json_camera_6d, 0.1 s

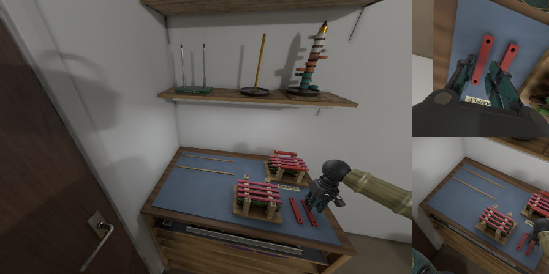R 519 332 663, 0 86 50, -98 -9 16, 33. Base. Camera 694, 0 -86 -51
{"arm": {"position": [0.519, 0.332, 0.663], "rotation": [-0.187, 0.496, -0.848, -0.982, -0.092, 0.163], "gripper": 0.033}, "base": [0.000, 0.000, 0.000]}

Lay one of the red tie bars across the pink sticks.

{"arm": {"position": [0.517, 0.340, 0.668], "rotation": [-0.190, 0.496, -0.847, -0.982, -0.094, 0.166], "gripper": 0.033}, "base": [0.000, 0.000, 0.000]}
